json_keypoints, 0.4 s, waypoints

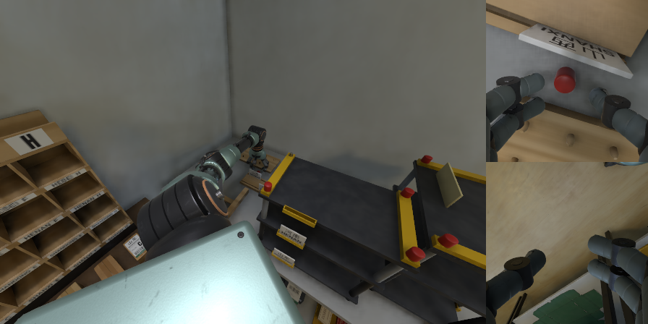R 227 -301 745, 9 -15 -98, 21 97 -13, 36, tips 0 -27 145, 12 26 147, -12 26 147. L 463 684 847, 11 3 -99, -73 68 -6, 38, tips 0 28 145, 12 -27 146, -12 -27 147. Base. Head 65 40. Camera 87 79 1489, 32 69 -64, 91 -42 0
{"right": {"points": [216.2, -283.3, 862.7, 221.6, -328.0, 748.0, 233.4, -273.9, 741.0], "thumb": [0.0, -27.1, 145.4], "index": [11.5, 25.8, 146.5], "middle": [-11.5, 25.8, 146.5]}, "left": {"points": [449.9, 679.5, 966.3, 441.8, 703.2, 845.5, 483.8, 663.9, 848.7], "thumb": [0.0, 27.8, 145.4], "index": [11.5, -27.0, 146.1], "middle": [-11.5, -26.9, 146.6]}, "base": [0.0, 0.0, 0.000], "head": [1.133, 0.699]}

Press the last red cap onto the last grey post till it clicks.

{"right": {"points": [216.6, -283.6, 862.6, 221.7, -328.3, 747.8, 233.5, -273.7, 740.9], "thumb": [0.0, -27.4, 145.9], "index": [11.5, 26.2, 146.9], "middle": [-11.5, 26.2, 146.9]}, "left": {"points": [449.5, 679.0, 941.4, 442.7, 702.5, 820.4, 484.7, 663.3, 824.1], "thumb": [0.0, 28.2, 145.5], "index": [11.5, -26.8, 146.1], "middle": [-11.5, -26.7, 146.6]}, "base": [-0.1, 0.1, 0.000], "head": [1.127, 0.700]}
